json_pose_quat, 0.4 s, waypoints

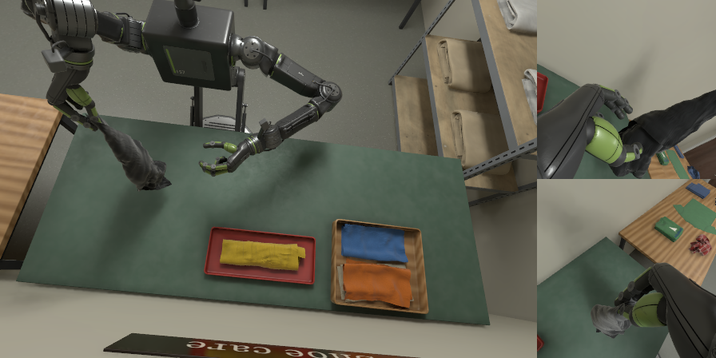R 501 -91 466, 25 29 -92, 33 -92 -20, 0, tips 15 43 125, 25 50 126, 7 49 126, -10 43 56, -22 42 51. L 462 126 269, 0 -100 1, -100 0 -1, 47, tips 15 -16 124, 24 -78 125, 6 -77 125, -10 -40 66, -21 -39 60. Base. Camera 782 296 1005, -34 4 -94, -10 99 8
{"right": {"position": [0.501, -0.091, 0.466], "rotation": [0.128, -0.969, -0.148, -0.150], "gripper": 0.000, "thumb": [0.015, 0.043, 0.125], "index": [0.025, 0.050, 0.126], "middle": [0.007, 0.049, 0.126], "ring": [-0.010, 0.043, 0.056], "little": [-0.022, 0.042, 0.051]}, "left": {"position": [0.462, 0.126, 0.269], "rotation": [0.502, 0.494, -0.500, 0.504], "gripper": 0.047, "thumb": [0.015, -0.016, 0.124], "index": [0.024, -0.078, 0.125], "middle": [0.006, -0.077, 0.125], "ring": [-0.010, -0.040, 0.066], "little": [-0.021, -0.039, 0.060]}, "base": [0.000, 0.000, 0.000]}

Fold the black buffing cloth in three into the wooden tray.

{"right": {"thumb": [0.020, 0.083, 0.100], "index": [0.017, 0.030, 0.115], "middle": [0.003, 0.028, 0.112], "little": [-0.021, 0.041, 0.051]}, "left": {"gripper": 0.046}}
